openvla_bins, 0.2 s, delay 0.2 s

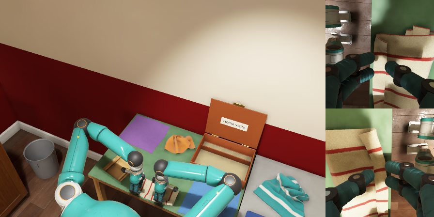R -6 435 1438, -1 75 66, -41 60 -68, 13, tips 0 -16 146, 12 15 147, -12 14 147. L -123 403 1478, 0 75 67, 43 -60 67, 13, tips 0 16 145, 12 -14 146, -12 -15 146. Base. Camera 1336, 0 -75 -66

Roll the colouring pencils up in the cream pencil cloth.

129 127 136 126 121 124 0 128 132 126 128 125 127 128 125 127 131 128 135 126 127 129 3 128 125 127 128 130 128 128 130 128 128 128 128
